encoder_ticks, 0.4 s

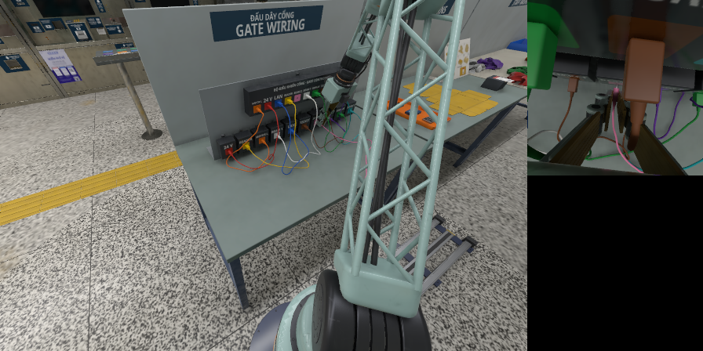R joints 43 41 90 19 38 -57, 750 -573 85, 29 0 -96, 1 -100 0, 10. Torso joints 18. Base. Head -29 44. Camera 51 170 630, 62 -35 -70, -48 -88 0
2534,2518,3071,2263,2478,1396,10,18,0,0,2048,1719,2554

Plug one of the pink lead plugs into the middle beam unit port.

2530,2523,3059,2271,2481,1395,0,18,0,0,2048,1718,2554
